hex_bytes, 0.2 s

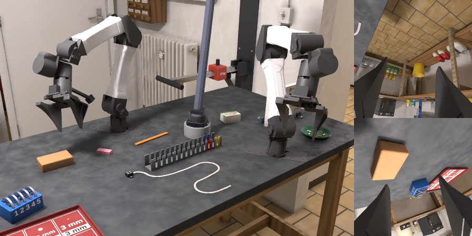R -341 489 1120, 6 79 -60, 93 -26 -25, 75. L 343 441 966, -24 85 -47, 87 -2 -49, 75. Camera 605, 0 38 93, 100 0 0

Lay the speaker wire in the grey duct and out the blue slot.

80080080080080080000080080080080080080010E
